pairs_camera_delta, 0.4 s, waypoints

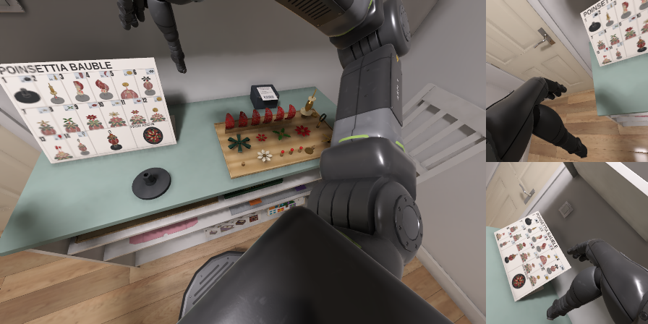R -160 -215 295, -35 29 89, -77 -63 -9, 96, tips 15 -12 123, 21 106 124, 4 106 125, -13 107 122, -28 104 102. L -538 68 115, -7 60 80, 67 62 -41, 96, tips 15 12 123, 21 -106 124, 4 -106 125, -13 -107 122, -28 -104 102. Base. Head -43 49. Camera 1308, 7 -60 -80

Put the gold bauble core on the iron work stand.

R: position x=+83 y=+62 z=+23 rotation rx=-21.1 ry=+20.3 rz=+3.6 thumb thumb_x=+0 thumb_y=+0 thumb_z=+0 index index_x=+0 index_y=+0 index_z=+0 middle middle_x=+0 middle_y=+0 middle_z=+0 ring ring_x=+0 ring_y=+0 ring_z=+0 little little_x=+0 little_y=+0 little_z=+0 | L: position x=+0 y=+0 z=+0 | base forward=+0 left=+0 turn_left=+0.0
